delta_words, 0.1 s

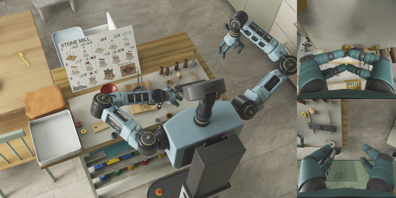R 425 1349 1186, 0 100 0, 92 0 39, 72, tips 19 -44 131, 19 44 131, -19 44 131, -19 -44 131. L 159 1585 1068, 52 71 48, -69 0 73, 7, tips 18 10 109, 19 -12 109, -19 -7 108, -19 7 108. Base. Camera 1649, 0 83 55, 100 -1 0

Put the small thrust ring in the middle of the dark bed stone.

R right 0 open 1i500501500m500500500r500500500 L up 3 tipaway 0 close 7t500499499i500503498m500502499r500499499 B500500500
